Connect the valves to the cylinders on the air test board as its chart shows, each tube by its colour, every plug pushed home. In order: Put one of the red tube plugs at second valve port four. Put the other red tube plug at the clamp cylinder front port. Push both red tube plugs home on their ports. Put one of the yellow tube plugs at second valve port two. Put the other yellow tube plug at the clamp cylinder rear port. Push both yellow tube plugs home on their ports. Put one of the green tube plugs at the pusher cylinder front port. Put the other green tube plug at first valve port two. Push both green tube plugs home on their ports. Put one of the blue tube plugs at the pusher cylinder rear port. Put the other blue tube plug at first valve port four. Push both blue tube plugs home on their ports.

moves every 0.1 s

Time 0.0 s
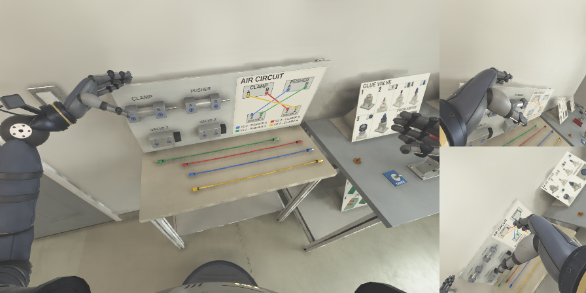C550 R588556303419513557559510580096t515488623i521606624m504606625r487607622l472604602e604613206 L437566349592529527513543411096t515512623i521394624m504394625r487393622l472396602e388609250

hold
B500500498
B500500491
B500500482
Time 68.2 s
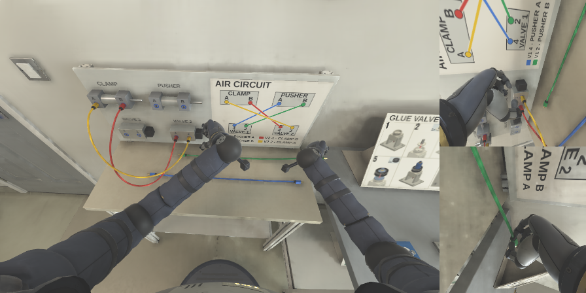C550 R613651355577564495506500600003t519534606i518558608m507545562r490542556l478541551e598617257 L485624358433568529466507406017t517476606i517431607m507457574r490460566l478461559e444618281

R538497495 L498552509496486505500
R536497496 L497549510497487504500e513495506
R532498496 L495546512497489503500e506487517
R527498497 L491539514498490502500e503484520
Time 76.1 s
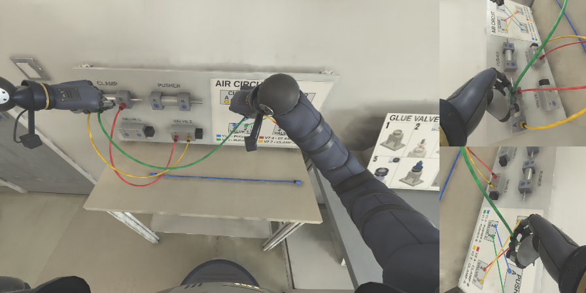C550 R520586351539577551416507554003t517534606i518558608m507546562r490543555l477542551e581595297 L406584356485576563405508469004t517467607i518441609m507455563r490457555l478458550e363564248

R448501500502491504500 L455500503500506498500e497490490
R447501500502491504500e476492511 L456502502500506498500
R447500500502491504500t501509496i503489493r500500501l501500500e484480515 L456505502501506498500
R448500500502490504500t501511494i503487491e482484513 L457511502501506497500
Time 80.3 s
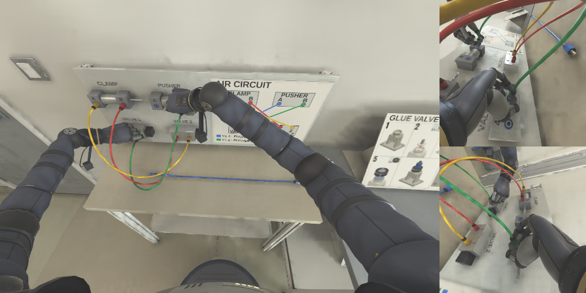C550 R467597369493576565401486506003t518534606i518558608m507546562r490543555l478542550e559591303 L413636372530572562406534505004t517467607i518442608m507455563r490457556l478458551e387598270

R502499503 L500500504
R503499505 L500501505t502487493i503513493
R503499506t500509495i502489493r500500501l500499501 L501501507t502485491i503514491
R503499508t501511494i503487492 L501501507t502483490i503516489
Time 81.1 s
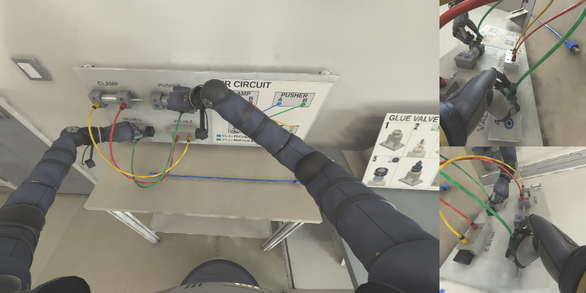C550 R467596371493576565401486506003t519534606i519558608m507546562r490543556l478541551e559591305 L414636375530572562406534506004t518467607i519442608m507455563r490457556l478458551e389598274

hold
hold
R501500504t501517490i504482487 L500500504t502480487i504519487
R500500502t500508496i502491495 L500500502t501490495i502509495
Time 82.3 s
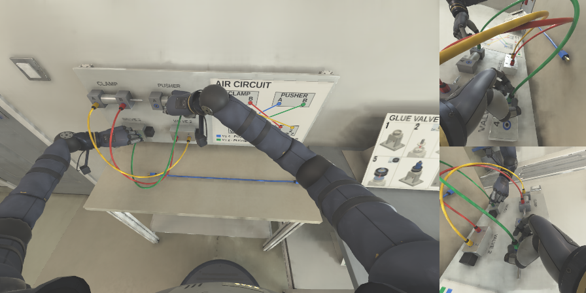C550 R467596365493576565401486506012t518527607i517566608m507543569r490542560l478539554e560593303 L413636368530572563406534506012t518472607i518434608m507457570r490459560l478461555e385599266

Rm500500505r500497504l501500503 Lm499499505r500502504l500500503
Rt500501500r500498504l501500503 Ll500499503
Rr500500502 Lm500500502l500500502
Rm500500501r500500502l500500502 Lr500500502
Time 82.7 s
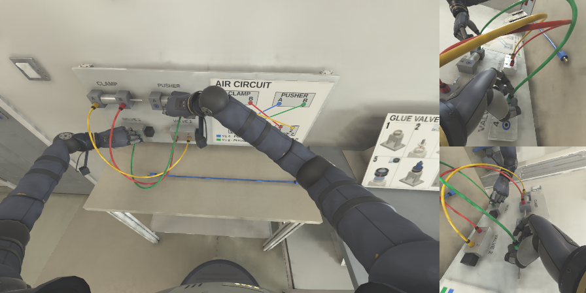C550 R467597364493576565401486506012t517528607i517566608m507544573r490540564l479539558e560593302 L413636367530572562406534506012t517472607i518434608m506456574r490461564l478460559e384599264

R501499499l500500502 L501500499
Rr500501502 Lr500499501l501500501
L501500500r500499501
L501500500
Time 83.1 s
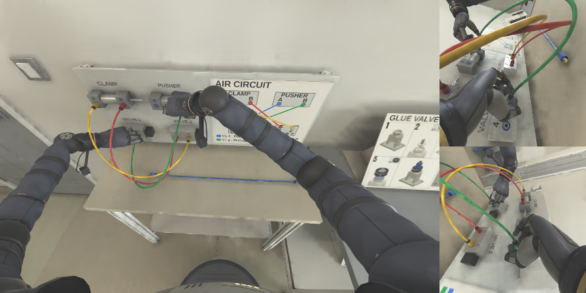C550 R467597364493576565401486506011t517528607i517566608m507543574r490540566l479539560e560593302 L413636367530572562406534506012t517472607i518434608m506457574r490460566l479461560e384599265

hold
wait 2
Rt500505500i501495500 Lt500495500i500506500
L501500500
Ri500495500 Li500506500
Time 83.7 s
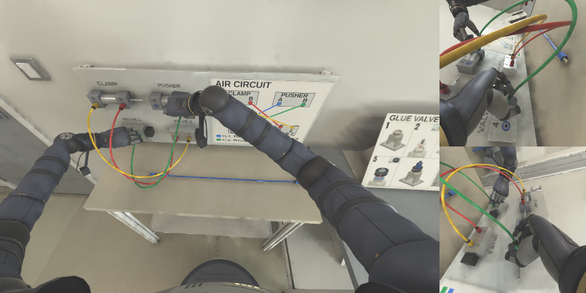C550 R467597364493576565401486506006t517532607i518563608m507543574r490541566l479539560e560593302 L413636367530572562406534506006t517469607i518438609m506457574r490460566l479461560e384599265

Ri500495500 Li501506500
Ri500495500 Lt500499500i501506500
Rt500501500i501495500 Lt500498499i501506499
Rt500503500i501495500 Lt500497500i501506499
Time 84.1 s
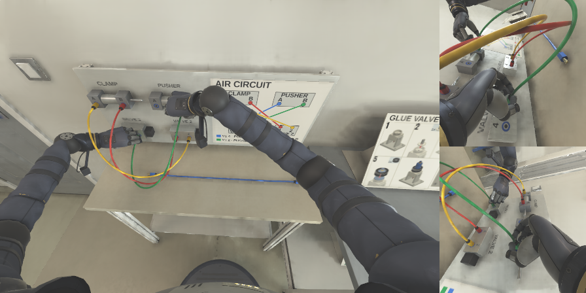C550 R467597364493576565401486506002t517534607i518557608m507543574r490541566l479539560e560593302 L413636367530572562406534506001t517466607i519445608m506457574r490460566l479461560e384599265

Rt500503500i501495500 Lt500497500
Rt500503500i500495500 Lt500497500i500505499
Rt500503500i500494499 Lt500496499i500505498
Rt500504499i501494498 Lt500500499i500502499
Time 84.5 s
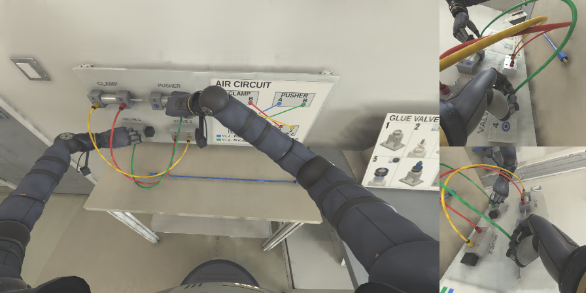C550 R467596364493576565401486506000t517536608i519554609m507543574r490541566l479539560e560593302 L413636367530572562406534506000t517465607i519447609m506457574r490460566l479461560e384599265

Rt500505499i500499499 L500500500t501491495i502510494m500500499r500500499l500500499
Rt500505496i501494496r500500499l500500499 Lt502483490i504517488m500500497r500500497l500500497
Rt502514491i503486490m500500497r500500497l500500498 Lt503477485i505521483
Rt503521485i505479484l501500497 Lm500500497r500500497
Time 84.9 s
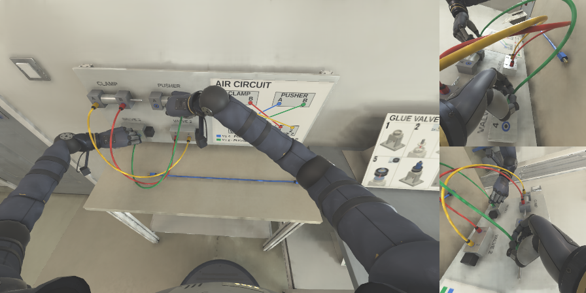C550 R467596364493576565401486506000t518537607i519553608m507544573r490541565l478539558e560593302 L413636367530572562406534506000t518464606i519448608m506457571r490460563l479461557e384599264

Rt503522484i505479483m500500497r500500497 Lm500500497r500500497l501499498
R501500501t503521485i505480484m500500497r500500497l501501497 L500500501m500500497l501499498
R501499504i505480485m500500497r500500497 L501499504m500500497r500500497l501499498
R501499507t503521486m500500497r500500497l500500498 L501499508m500500497r500500497l500500498
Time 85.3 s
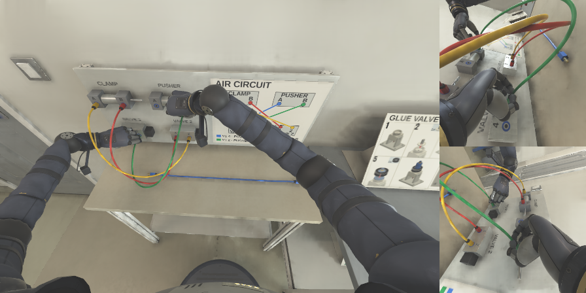C550 R467596365493576565401486506000t518538606i519551607m507544569r490540561l479540555e560593303 L413636368530572562406534506000t518463606i519448608m506456568r490460560l479459555e385599266

R501500510m500500497r500500497l500500498 L501500511m500500497l500500498
R501501514m500500497l500500498 L501501514m500500497r500499497l500500498e504496513
R502502517m500500497r500501497l500501498 L501501517t503479487i505520485m500500497l500500498
R503503519m500500497l500501498 L500501518m500499498l500499498
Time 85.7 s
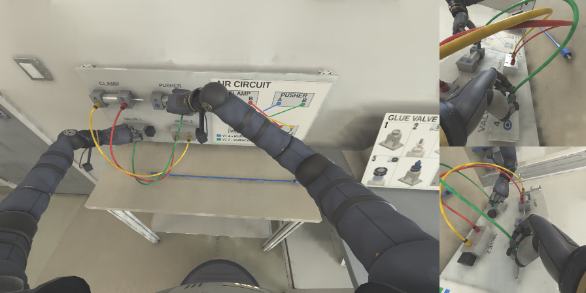C550 R467596369493576565401486506000t518538605i519551607m507544565r490541558l479540553e559592305 L414636372531572562406534506000t518463605i519448607m506456564r491459557l479459552e386599271

R503503519 L501502517r499499499
R503503517m500501498r499501499l500501499 L500502517m500499499l500499499
Rl500501499 Lr499498499
Li504520487
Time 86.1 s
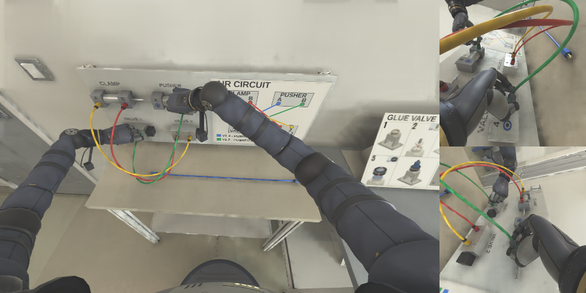C550 R467596370493576565401486506000t518538605i519551606m507545563r490542557l478542551e559591307 L414636373531572562406534506000t518464604i519448606m506455563r490458556l478458551e387599274

Rr500501499 Lt502479489
R503504517
R503503513r500501499 L500501512
R502502504 L500500504
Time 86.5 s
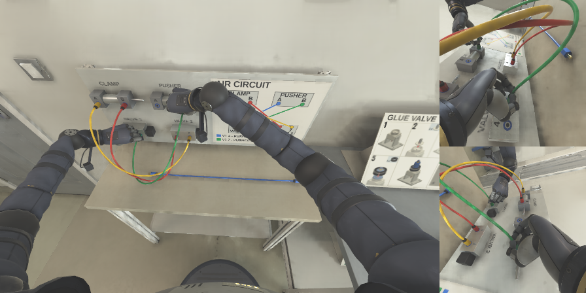C550 R467596369493576565401486506000t518538605i519551607m507545563r490543556l478542551e559592305 L414636372530572563406534506000t518464604i520448606m506455563r490457556l478458551e387599272

R502501498 L500499498
R502501494 L500499494
R501501493 L500499494
R500501495 L499499495t503478487i505520485
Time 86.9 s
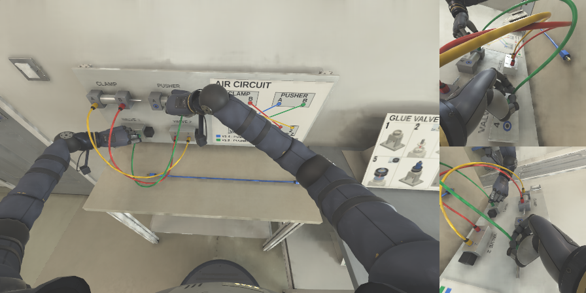C550 R467596365493576565401486506000t518538606i519552608m507545563r490543556l478542551e560592302 L413636368530572563406534505000t518464606i519448608m506455563r490457556l478458551e384599265

R500500496i505480484 Lt502482489i504517487
R500500495t503522485 Lt502486492i503514491m500499499r500499499l500500499
Lt502484491i504516489
Lt502482489i504518487
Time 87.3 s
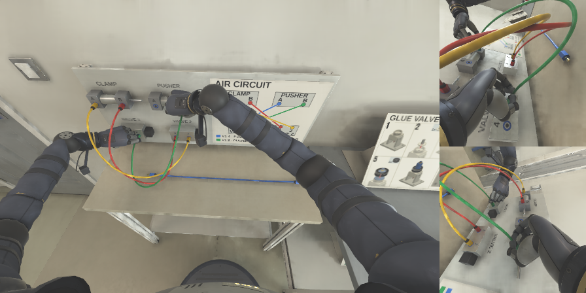C550 R467596364493576565401486506000t518538606i519552608m507545563r490543556l478542551e560592302 L413636367530572562406534505000t518464606i519448608m506454562r490457555l478458550e384599264

Lt503479487i505519485m500500501
R500499497t503519487i504482486m500500501r500500501l500500501 L500500498t502482489i504516487r500501501l500500501
R500499500t501507494i501496494m499499505r500499504 L500500501t501493495i501504494m500501504r500501502l501501503
R500499502t500492500i499512499m499501507r500498508l501499504 L500499503t500507500i499489499m500502508r500504506l501502507
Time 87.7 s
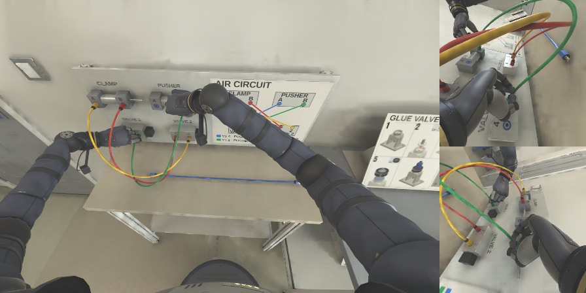C550 R467596366494576565401486506000t518538606i519553607m506544566r490542558l478542552e560592303 L413636368530572562406534506000t518463605i519446607m506455564r490458557l478459552e384599266

R500500502t499486501i498517500m499499510r500499506l501498505 L501499503t499511501i498484500m500502510r500502509l501502505
R500497500t499485502i498518501 L500496501t499514503i498483501
R502492496t499489502i498510501m500499504r500500502 L498493497t500509502i499491501m500500505r500500505l500500502
R503486489t500497499i500503500r500500502l500500502 L492489491t500503500
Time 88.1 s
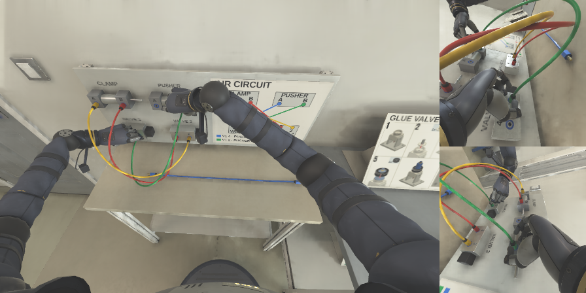C550 R468594365493576565401486506019t517523607i517571608m506543574r490541564l479540556e560591303 L412634368530572562406534506018t517477608i517430608m506457574r490460565l478460557e384598266

R504481482t500500499i500499500 L485485485500499500500i500501500l500500502
R509479476500502500500r500500502l500500502 L473486484500497500500t500499499
R518482471500505499500t500501500r500499501 L460490487500495500500l501500501e485487484
R529494474500509498500 L453493489500493500500l501500501
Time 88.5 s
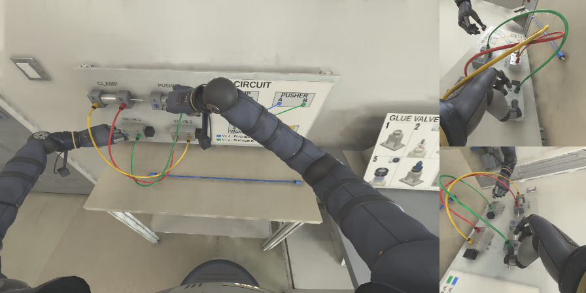C550 R474586354497576565401487511018t517524606i517570608m506543574r490541566l478540559e564591303 L398629362526572564406534500017t517476607i517431608m506457575r490460566l479460558e378594260

R538509483500514498500 L451493490500493500500
R542519489500517497500l501499501 L451491491500493501500
R542523491500518497500 L452488491500494502500
R540524492499518497500 L459478492500495505500
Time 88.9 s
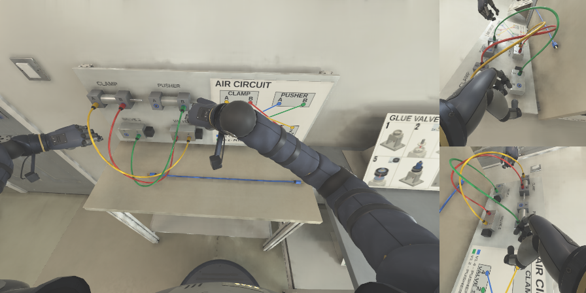C550 R492594349515575564407490534017t517525606i517570608m506543574r490540566l479539560e573597297 L377624358519572566406532491017t517476607i517431608m506457575r490460566l479461559e374589256

R539524493499518496500 L469465494499497510500e484472492
R539523493500518496500 L480456497498500514500e484466492
R539523493500518497500 L492450499498502516500e486466495
R539523494500518497500 L504449501499502517500
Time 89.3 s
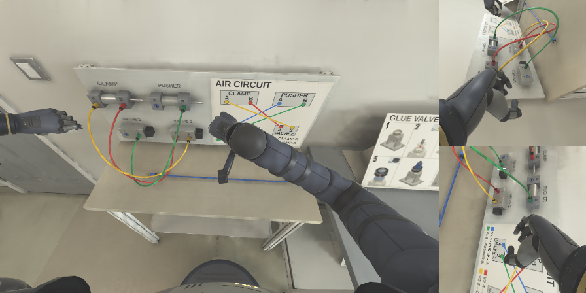C550 R509604346535575557419494558017t517525606i517570608m506543574r490540566l479539560e581603290 L369605357503576565401512491017t517476607i517431608m506457575r490460566l479461559e367576253

R539523494500518497500 L514450501499501516500
R538522493500518496500 L524456500498498513500
R537522493500517496500 L536465499499495510500
R536522494500517497500 L544475498500493507500
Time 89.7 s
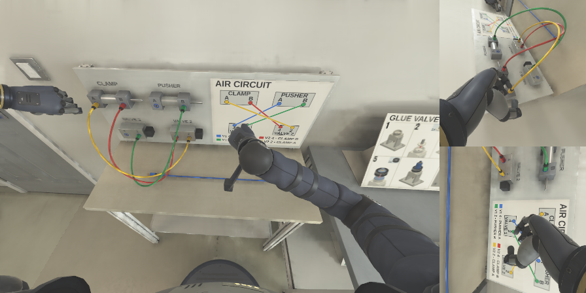C550 R527613342552572546436497577017t517525606i517570608m506543574r490540566l479539560e587608282 L381587357485576563401493486017t517476607i517431608m506457575r490460566l479461559e364566251

R537522495500518497500 L550484498500491504500
R538522495500518497500 L553491499501490501500
R539522494500518497500e514503485 L554497499502490499500
R539522494500517497500 L553500499501489498500
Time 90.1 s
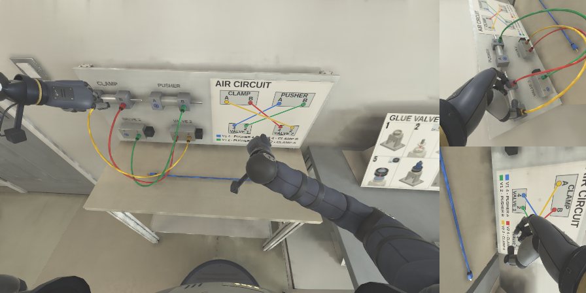C550 R544623339565570530459499591017t517525606i517570608m506543574r490540566l479539560e593610275 L403584356474575561405491471017t517476607i517431608m506457575r490460566l479461559e364565251

R539522494500517497500 L553500499501489498500
R540523494500518497500 L554500498501489498500
R541524494500518497500 L553500498501489498500
R541526494500517497500 L553500499502489499500
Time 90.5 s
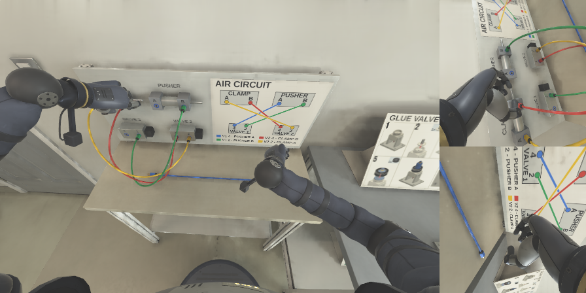C550 R562633336573567511485500599017t517525606i517570608m506543574r490540566l479539560e598612268 L426584356466575557411494456017t517476607i517431608m506457575r490460566l479461559e370574263

R542527495500516497500 L553500499502489499500
R539528495500514497500e512498487 L551499498502489498500
R535528495500512498500 L549499498501490498500
R528528496500508498500 L544500499501491499500
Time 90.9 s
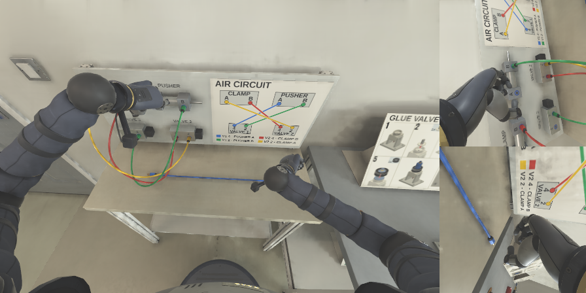C550 R578646333576565496505500600017t517525606i517570608m506543574r490540566l479539560e603612261 L448584355459574553418497442017t517476607i517431608m506457575r490460566l479461559e384583281

R520526498 L537500499501492500500
R513522498500501500500 L529500499501494499500
R508516499 L521500499501496499500
R504510499 L513500499500498500500
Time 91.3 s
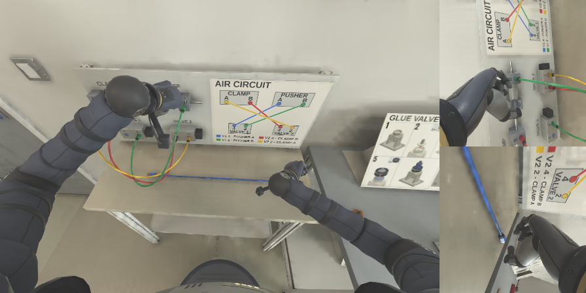C550 R584654332576564495507500600017t517525606i517570608m506543574r490540566l479539560e604612257 L459584354456574551424498436017t517476607i517431608m506457575r490460566l479461559e396586292

R501504500 L505500500500499500500
hold
hold
hold
hold
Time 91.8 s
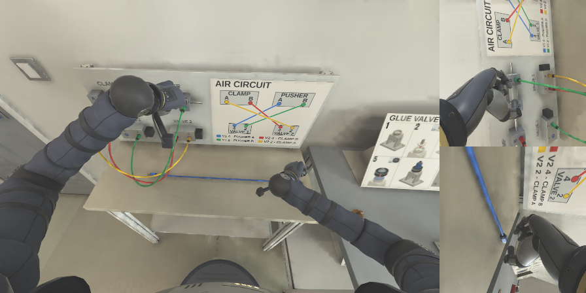C550 R584655332576564495507500600017t517525606i517570608m506543574r490540566l479539560e605612257 L460584354455574550424498435017t517476607i517431608m506457575r490460566l479461559e398586293

hold
L499500500
R500499500
hold
L500499500
